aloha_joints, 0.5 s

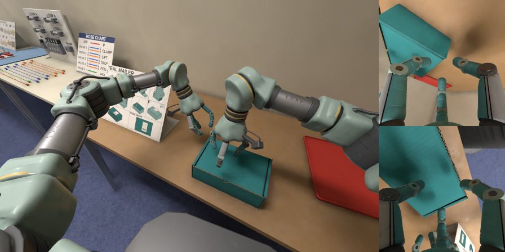R joints 91 9 -82 91 -124 118 108, 459 39 942, -8 5 -100, -41 91 8, 73, tips 0 -44 147, 39 23 147, -39 22 147. L joints 90 38 -88 78 -92 89 67, 574 144 934, -4 -50 -87, 56 71 -43, 46, tips 0 31 147, 27 -16 146, -27 -15 147. Torso joints 304. Base. Head 20 40. Camera 106 31 1349, 71 26 -65, 35 -94 0
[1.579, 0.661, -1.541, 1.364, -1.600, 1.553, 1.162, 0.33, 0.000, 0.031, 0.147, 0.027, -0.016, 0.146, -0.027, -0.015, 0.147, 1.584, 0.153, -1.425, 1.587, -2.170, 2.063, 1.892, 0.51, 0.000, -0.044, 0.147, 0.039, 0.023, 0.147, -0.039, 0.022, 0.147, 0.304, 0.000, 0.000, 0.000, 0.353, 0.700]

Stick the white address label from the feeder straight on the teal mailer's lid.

[1.433, 0.875, -1.360, 1.637, -1.500, 1.281, 1.573, 0.21, 0.000, 0.024, 0.147, 0.021, -0.012, 0.147, -0.021, -0.012, 0.147, 1.541, 0.363, -1.338, 1.857, -2.156, 1.978, 1.849, 0.39, 0.000, -0.034, 0.147, 0.031, 0.019, 0.147, -0.031, 0.018, 0.147, 0.304, 0.000, 0.000, 0.000, 0.352, 0.700]
